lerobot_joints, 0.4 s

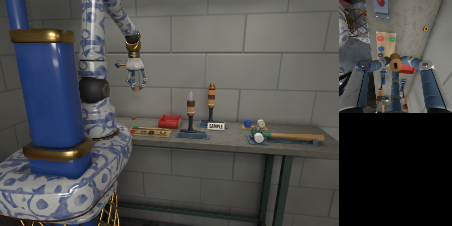R joints 7 4 1 117 -1 56 18, 427 -41 235, 5 -1 -100, 91 -41 5, 27, tips 0 -22 146, 19 10 146, -18 10 146. Torso joints 527. Base. Camera -684 -406 431, 95 16 -28, 17 -99 -1
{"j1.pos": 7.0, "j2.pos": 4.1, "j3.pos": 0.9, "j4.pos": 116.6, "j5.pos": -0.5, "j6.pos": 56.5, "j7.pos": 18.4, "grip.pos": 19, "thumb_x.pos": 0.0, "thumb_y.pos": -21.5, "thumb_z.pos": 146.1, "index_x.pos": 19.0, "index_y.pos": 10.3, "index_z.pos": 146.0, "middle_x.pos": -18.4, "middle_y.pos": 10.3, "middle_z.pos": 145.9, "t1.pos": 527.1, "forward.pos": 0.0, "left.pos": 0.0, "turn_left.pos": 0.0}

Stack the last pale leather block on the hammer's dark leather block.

{"j1.pos": 15.5, "j2.pos": 2.8, "j3.pos": -6.4, "j4.pos": 113.9, "j5.pos": 0.6, "j6.pos": 60.3, "j7.pos": 4.5, "grip.pos": 9, "thumb_x.pos": 0.0, "thumb_y.pos": -12.2, "thumb_z.pos": 142.3, "index_x.pos": 8.6, "index_y.pos": 2.8, "index_z.pos": 141.0, "middle_x.pos": -8.5, "middle_y.pos": 4.8, "middle_z.pos": 141.7, "t1.pos": 527.1, "forward.pos": -0.1, "left.pos": 0.1, "turn_left.pos": 0.0}
